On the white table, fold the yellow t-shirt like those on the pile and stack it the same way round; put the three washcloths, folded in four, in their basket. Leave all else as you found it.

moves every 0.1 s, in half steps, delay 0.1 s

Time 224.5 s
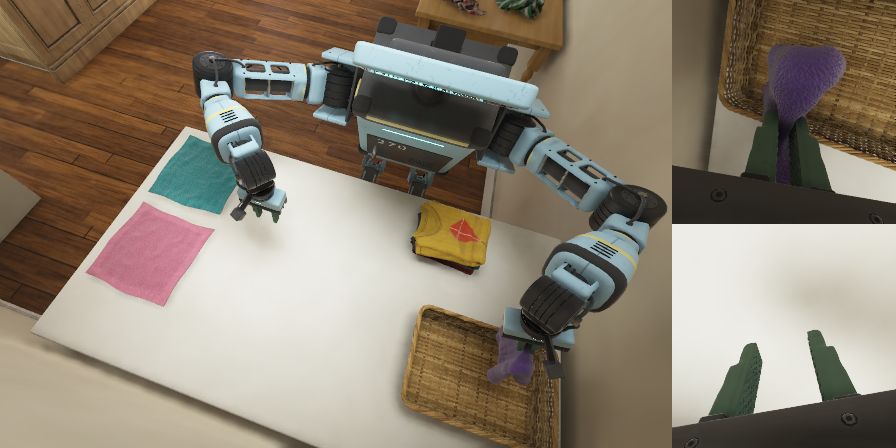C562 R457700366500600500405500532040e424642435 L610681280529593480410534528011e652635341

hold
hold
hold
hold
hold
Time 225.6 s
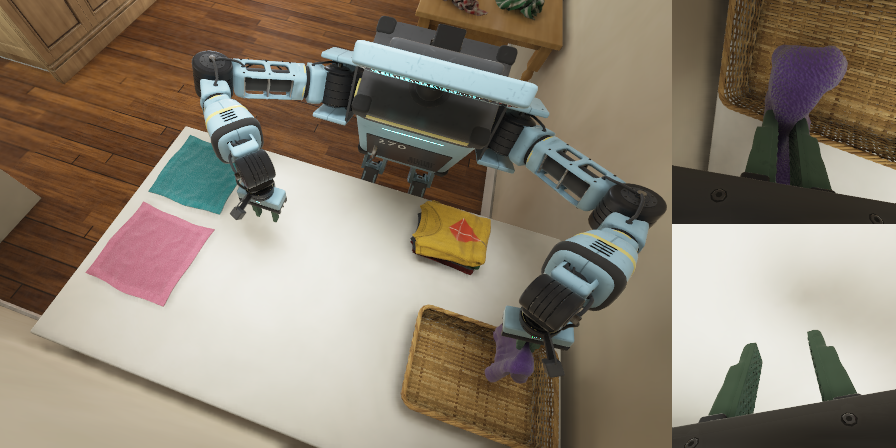C562 R457700366500600500405500532040e424642435 L609680281530593480410534528011e652635341

E566478
E563479
E542486
hold
hold
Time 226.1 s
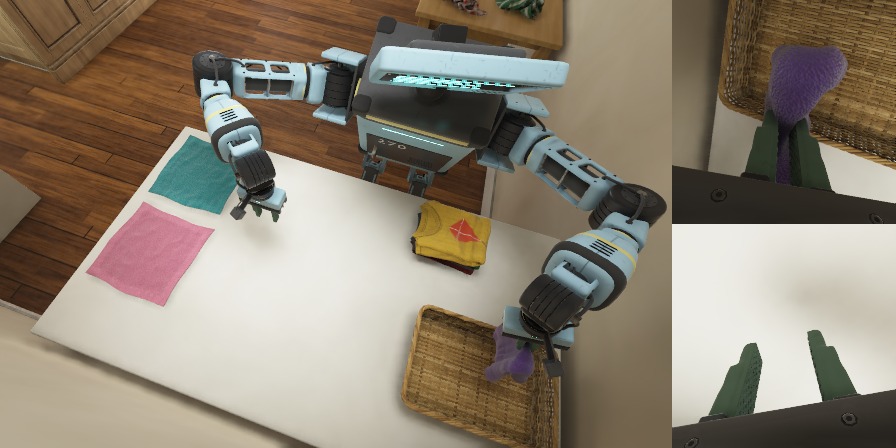C562 R457700366500600500405500532040e424642435 L609680281530593480410534528011e652635341

hold
hold
hold
hold
L512504490500500498500
L524508480500500496500
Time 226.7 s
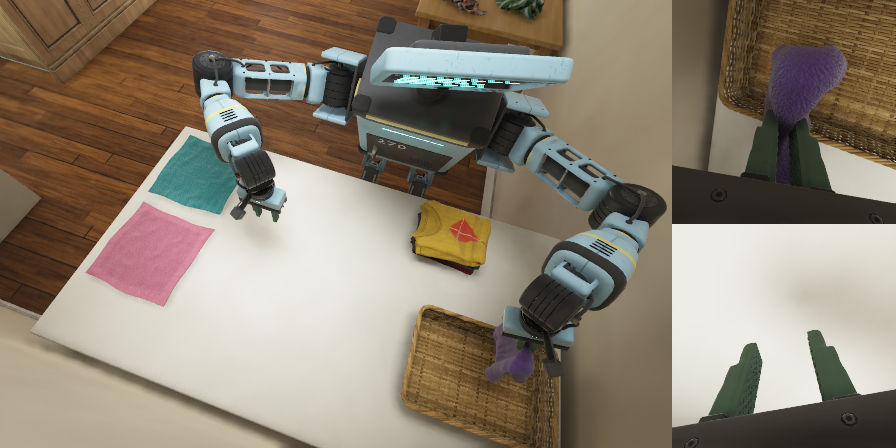C562 R457700366500600500405500532040e424642435 L609680280530593480410535528011e652635341

L532510474500498496500
L532510474500498494500
L532514474500500494500
L530516474498500494500
L530518474498498494500
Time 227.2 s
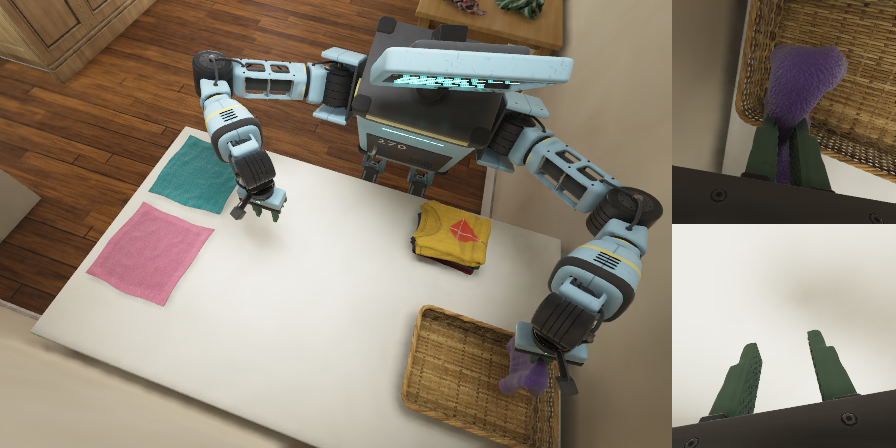C562 R457700366500600500405500532040e424642435 L618684273534592480412539527011e652638340

L528520474500498494500
L524522474500500494500
L520526476500500494500
L518528478500500492500
L514530478500498492500e480506492
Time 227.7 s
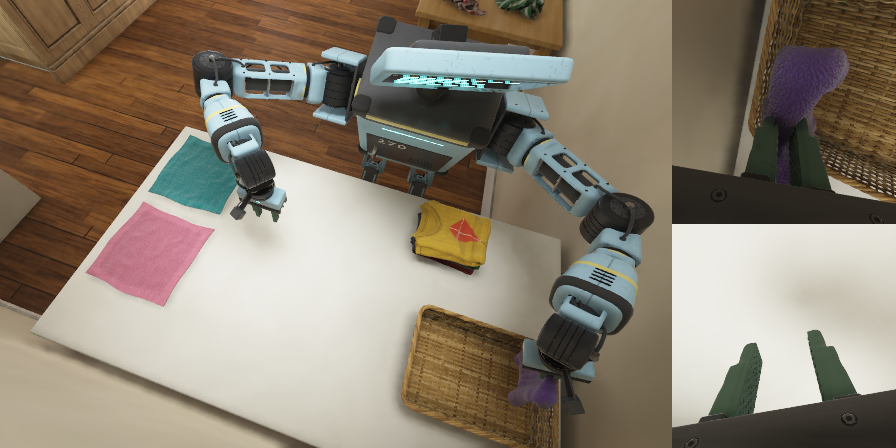C562 R457700366500600500405500532040e424642435 L625690267540590481414544526011e650641339

L508530480498498494500
L502530482498500494500
L500538484498500494500
L496544482498500494500
L494548484498500496500
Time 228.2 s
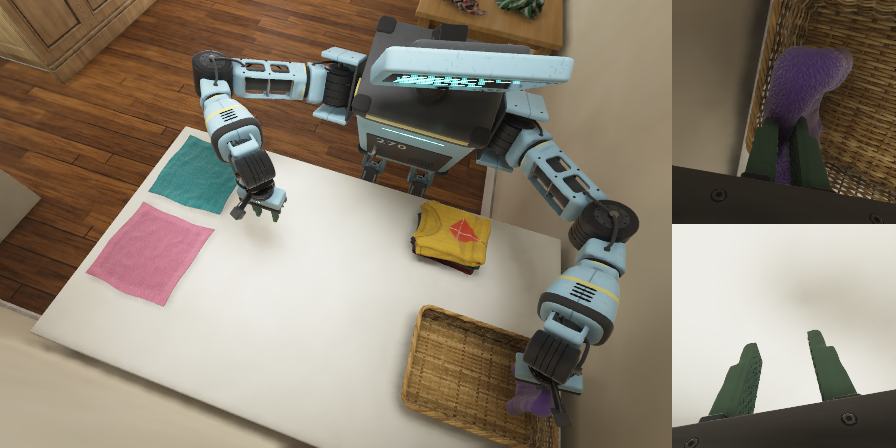C562 R457700366500600500405500532040e424642435 L626699261545587480417549525011e645645336

L494548488498500496500
L492546494500500496500
L490542500
L482538504
L472536508
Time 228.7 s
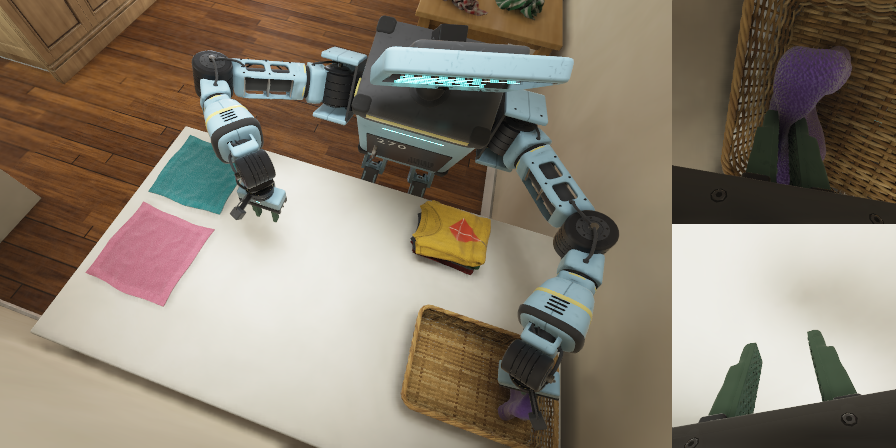C562 R457700366500600500405500532040e424642435 L624712260548585480418552525010e640652334

L464534510
L462532510
L462530510e476510496
L464530512e474508494
L464528510
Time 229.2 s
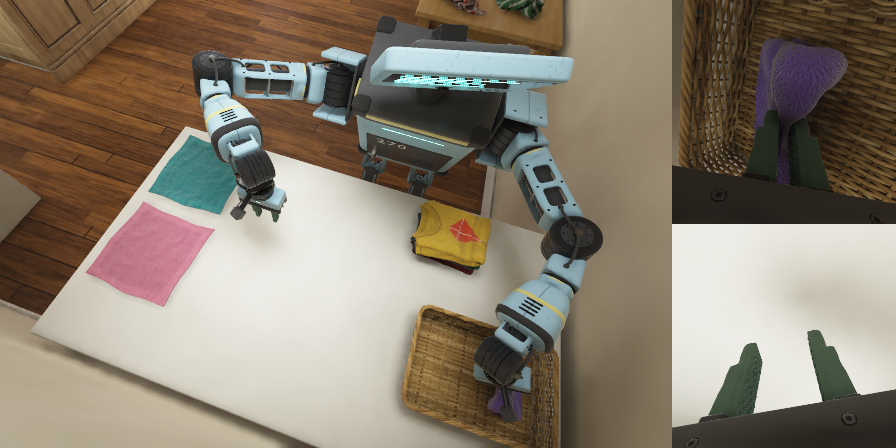C562 R457700366500600500405500532040e424642435 L614721262548585479418552525010e634656333

L466526510
L468524508500500502500
L470524508
L470522508500500502500
L470520508
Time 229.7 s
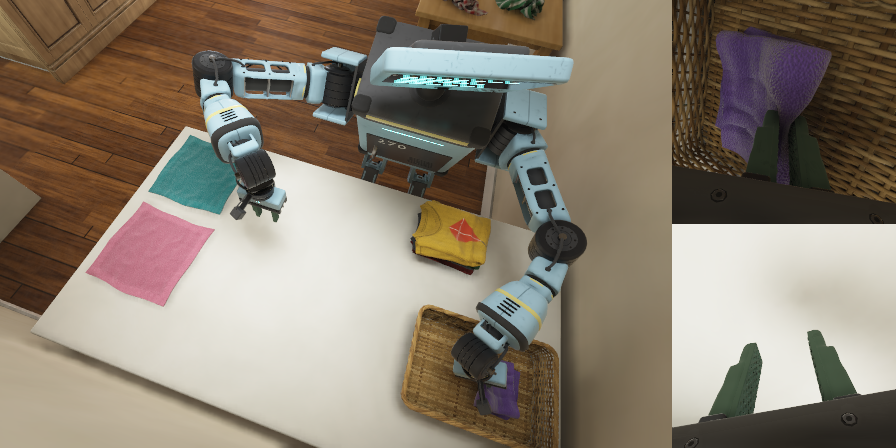C562 R457700366500600500405500532040e424642435 L604728265547586479418551525010e627660332

L472520508500500502500
L472518508
L474516508502500502500
L476514508
L486510504
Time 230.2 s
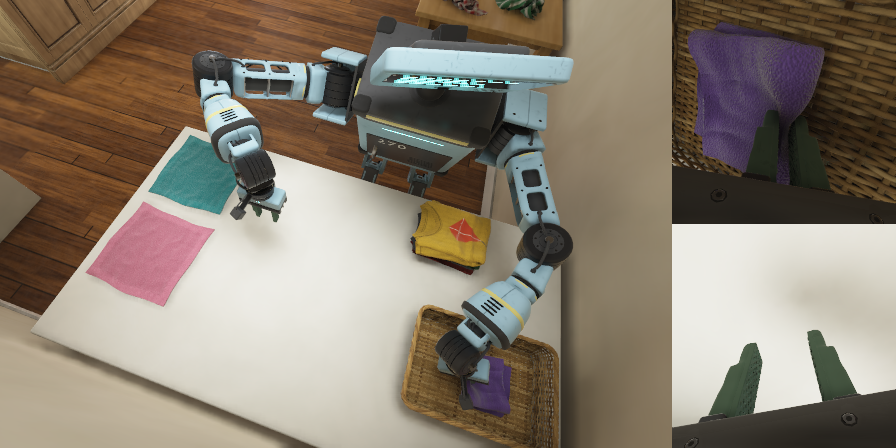C562 R457700366500600500405500532040e424642435 L598733267546587480417550525010e623663332

hold
hold
hold
L496500502500500500511
L492500502500500500521
L490498502
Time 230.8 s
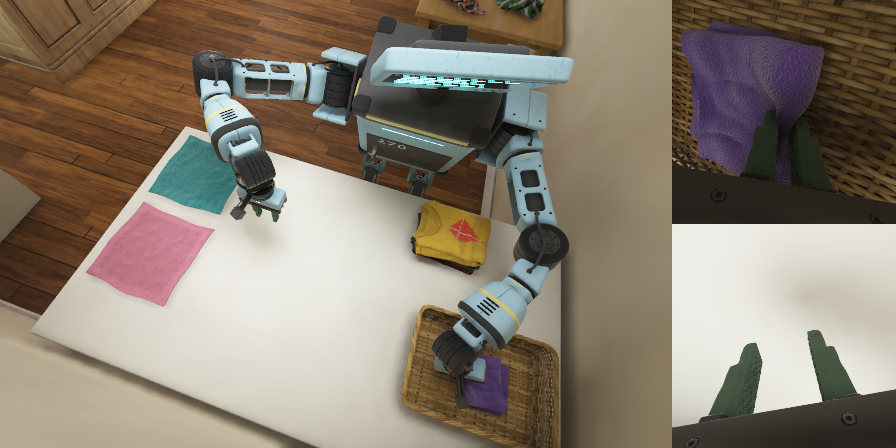C562 R457700366500600500405500532040e424642435 L596733268546587480417550525019e622664332

L490494504500500500511
L490492504
L490494502500500502500
L486496502502500508500
L484496504504500514500
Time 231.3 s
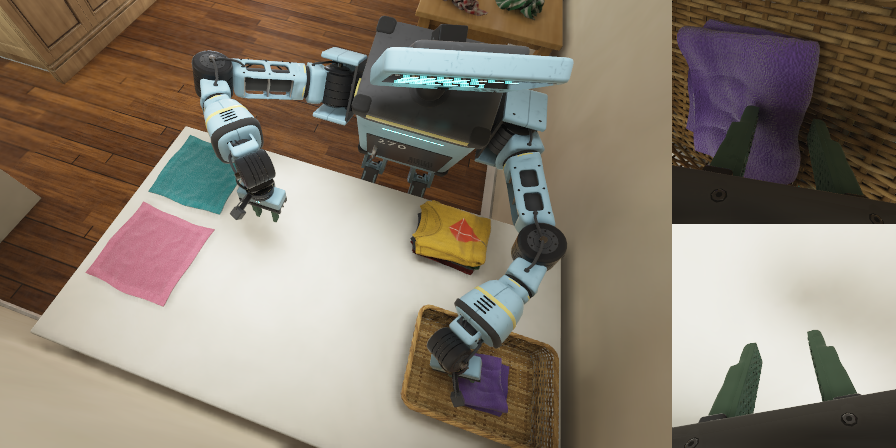C562 R457700366500600500405500532040e424642435 L593732268545587480416549525043e621663332

L484492506504500518500e516488498
L484488506506500518500
L486482504506500520500
L490478504506500520500
L494466504506500518500
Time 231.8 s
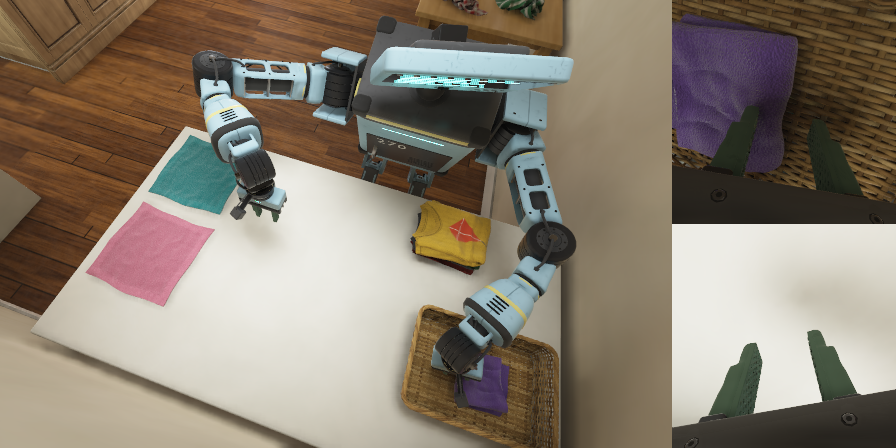C562 R457700366500600500405500532040e424642435 L589730270531594484410535527043e624661332

L496456504504500516500
L498442506504500516500
L500432508504500514500
L498432508504500516500e526468504
L498442510506502514500e522470506
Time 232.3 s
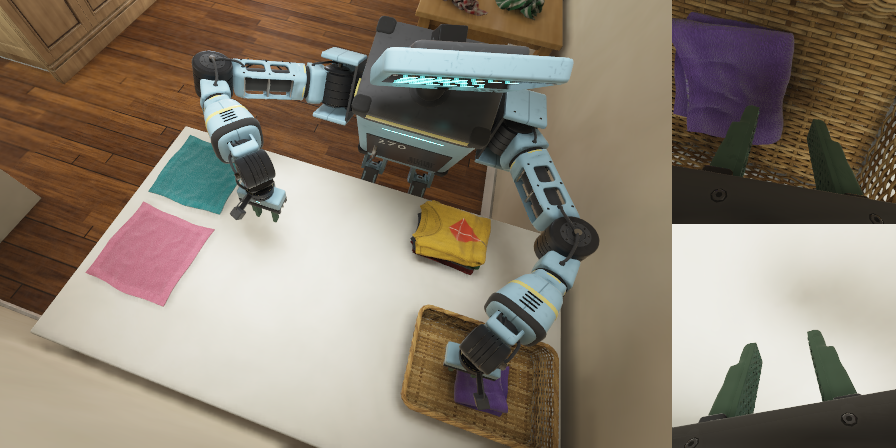C562 R457700366500600500405500532040e424642435 L588716271516598488406519528043e632655333

L500454512506508510500
L498468518504514508500
L498478524504520504500
L498480532504524502500
L494482540504524502500
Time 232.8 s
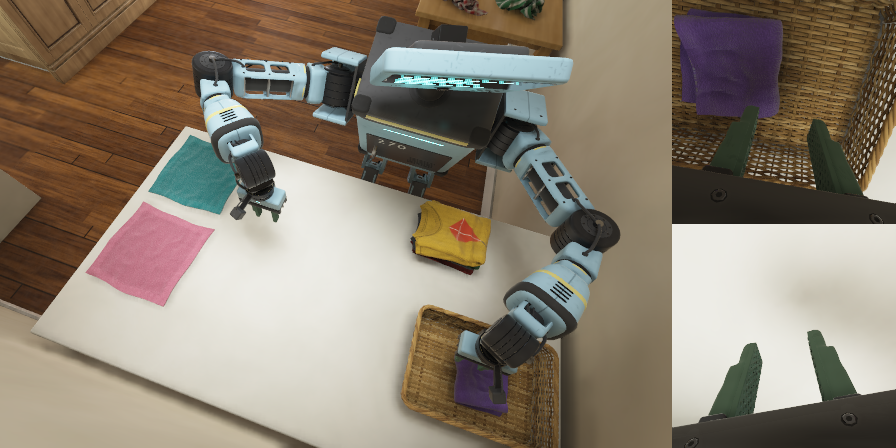C562 R457700366500600500405500532040e424642435 L588705275506599492408509538043e639650334

L493484546506524502500
L491486552506524502500
L489486558504524502500
L489488560504522502500e526486510
L489490564504522502497e522490508
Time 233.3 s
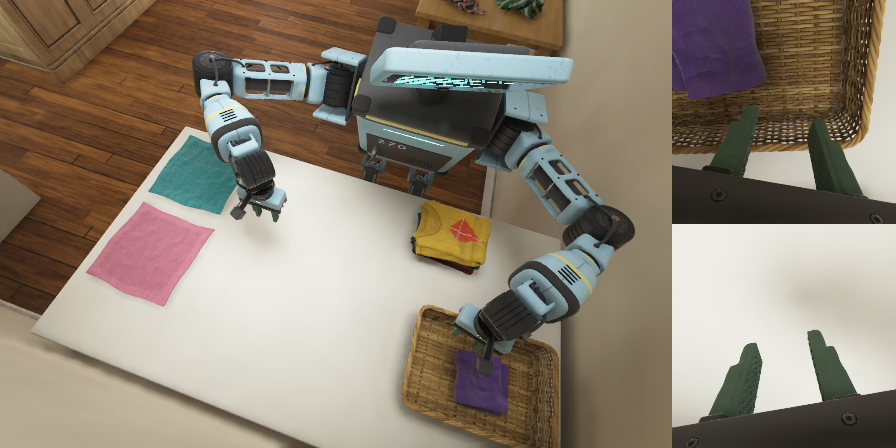C562 R457700366500600500405500532040e424642435 L585700290503600495420505560043e648648337

L489492566504522500497e522498508
L489496566504520500500e518496506
L487494562504518502500
L487498562504516502500
L489500560504516502500
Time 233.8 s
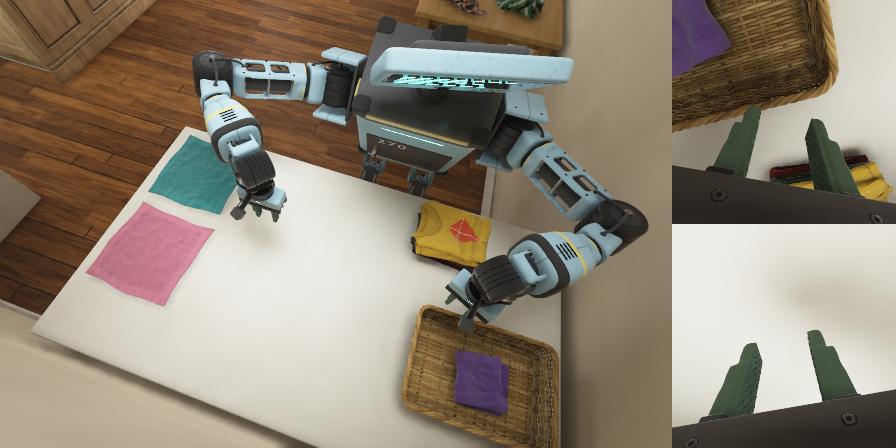C562 R457700366500600500405500532040e424642435 L582698306501600498432502573040e652647338

L491500554504514500500
L494500532502508500500
L498500510
hold
hold
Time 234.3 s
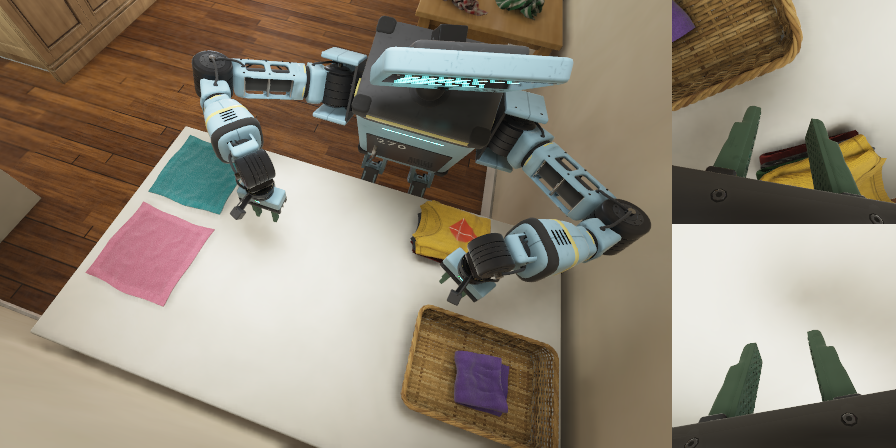C562 R457700366500600500405500532040e424642435 L580698317500600500439500580040e654647339

hold
B499498500
B499496500
B498493500
B497491500
B497489500
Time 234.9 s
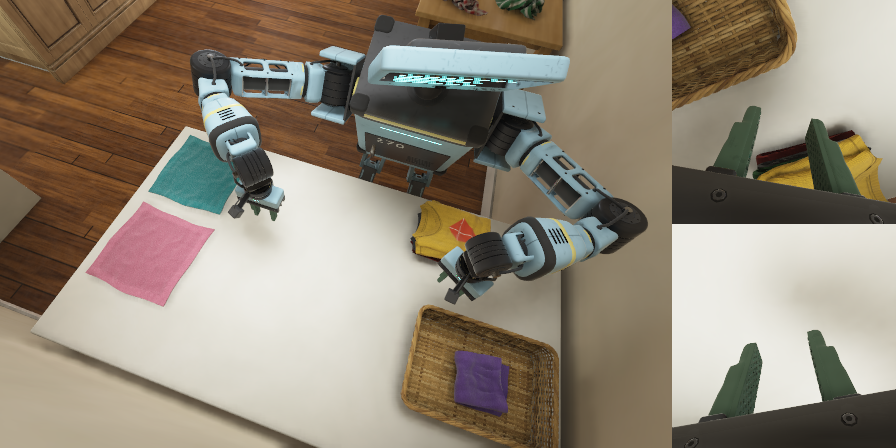C562 R455700368500600500405500532040e423642436 L578698318500600500439500580040e652647340

B497487499
B496485499
L498500500 B495483500
B494481500
B494480499
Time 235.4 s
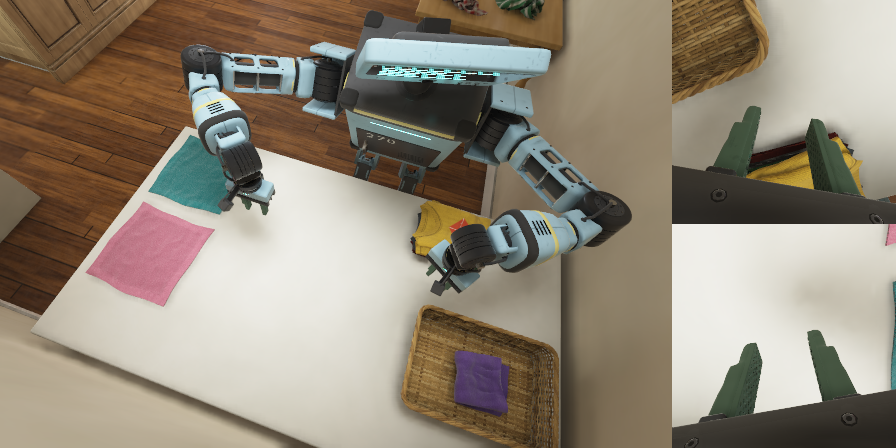C562 R448700372500600500405500532040e416642441 L571698323500600500440500580040e646647344

B493478499
B493476500
B492474500
B492472499
B492470499
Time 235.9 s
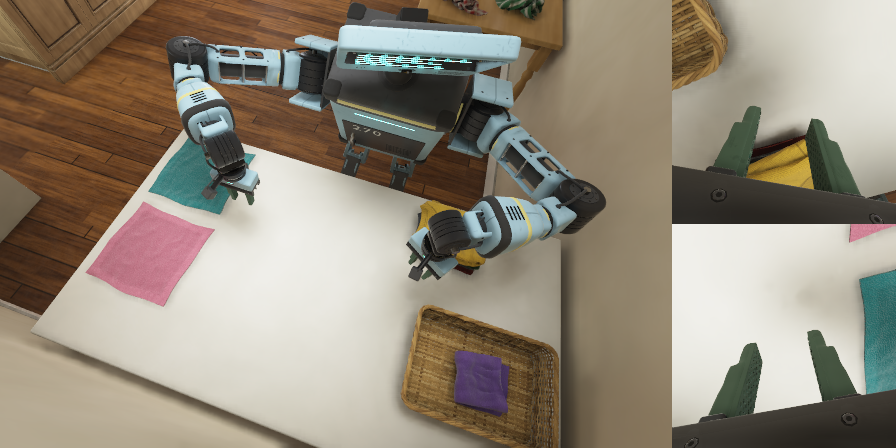C562 R437700380500600500405500532040e405642448 L559698331500600500440500580040e635647351

B491469499
B490468499
B490467499
B490466500
B490465499
